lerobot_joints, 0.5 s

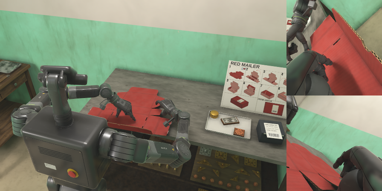R joints 43 34 -39 58 137 -44 -93, 630 -189 892, 44 58 -68, 42 54 73, 33, tips 15 14 125, 15 80 125, 7 44 74, -10 40 66, -22 39 60. L joints 74 24 -86 84 86 -49 -36, 502 -18 879, 16 2 -99, -4 100 1, 70, tips 15 11 123, 15 -104 124, 6 -44 75, -10 -40 66, -22 -39 60. Torso joints 316. Base. Camera -594 -537 1944, 75 28 -60, 33 -94 -3
{"right_j1.pos": 42.9, "right_j2.pos": 34.3, "right_j3.pos": -39.3, "right_j4.pos": 58.3, "right_j5.pos": 137.0, "right_j6.pos": -43.5, "right_j7.pos": -93.3, "right_grip.pos": 34, "right_thumb_x.pos": 15.1, "right_thumb_y.pos": 14.2, "right_thumb_z.pos": 124.6, "right_index_x.pos": 15.0, "right_index_y.pos": 79.7, "right_index_z.pos": 125.1, "right_middle_x.pos": 6.6, "right_middle_y.pos": 43.8, "right_middle_z.pos": 74.5, "right_ring_x.pos": -9.7, "right_ring_y.pos": 40.2, "right_ring_z.pos": 66.2, "right_little_x.pos": -21.6, "right_little_y.pos": 39.0, "right_little_z.pos": 59.6, "left_j1.pos": 74.1, "left_j2.pos": 23.6, "left_j3.pos": -85.9, "left_j4.pos": 83.7, "left_j5.pos": 86.4, "left_j6.pos": -49.3, "left_j7.pos": -35.5, "left_grip.pos": 72, "left_thumb_x.pos": 14.5, "left_thumb_y.pos": 10.8, "left_thumb_z.pos": 123.3, "left_index_x.pos": 15.2, "left_index_y.pos": -104.0, "left_index_z.pos": 124.3, "left_middle_x.pos": 6.0, "left_middle_y.pos": -43.6, "left_middle_z.pos": 74.7, "left_ring_x.pos": -10.0, "left_ring_y.pos": -39.9, "left_ring_z.pos": 66.3, "left_little_x.pos": -21.7, "left_little_y.pos": -39.1, "left_little_z.pos": 59.7, "t1.pos": 316.0, "forward.pos": 0.0, "left.pos": 0.0, "turn_left.pos": 0.0}

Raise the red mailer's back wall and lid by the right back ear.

{"right_j1.pos": 42.9, "right_j2.pos": 34.3, "right_j3.pos": -39.3, "right_j4.pos": 58.3, "right_j5.pos": 137.0, "right_j6.pos": -43.5, "right_j7.pos": -93.3, "right_grip.pos": 34, "right_thumb_x.pos": 15.3, "right_thumb_y.pos": 14.0, "right_thumb_z.pos": 124.6, "right_index_x.pos": 15.1, "right_index_y.pos": 79.5, "right_index_z.pos": 125.1, "right_middle_x.pos": 6.5, "right_middle_y.pos": 43.7, "right_middle_z.pos": 74.9, "right_ring_x.pos": -9.8, "right_ring_y.pos": 40.2, "right_ring_z.pos": 66.5, "right_little_x.pos": -21.4, "right_little_y.pos": 39.1, "right_little_z.pos": 59.5, "left_j1.pos": 73.8, "left_j2.pos": 20.9, "left_j3.pos": -90.0, "left_j4.pos": 81.7, "left_j5.pos": 72.7, "left_j6.pos": -40.4, "left_j7.pos": -31.8, "left_grip.pos": 72, "left_thumb_x.pos": 15.1, "left_thumb_y.pos": 10.3, "left_thumb_z.pos": 124.0, "left_index_x.pos": 15.5, "left_index_y.pos": -103.3, "left_index_z.pos": 124.5, "left_middle_x.pos": 6.0, "left_middle_y.pos": -43.6, "left_middle_z.pos": 74.8, "left_ring_x.pos": -10.1, "left_ring_y.pos": -39.9, "left_ring_z.pos": 66.4, "left_little_x.pos": -21.4, "left_little_y.pos": -39.1, "left_little_z.pos": 59.6, "t1.pos": 316.2, "forward.pos": 0.0, "left.pos": 0.1, "turn_left.pos": 0.0}
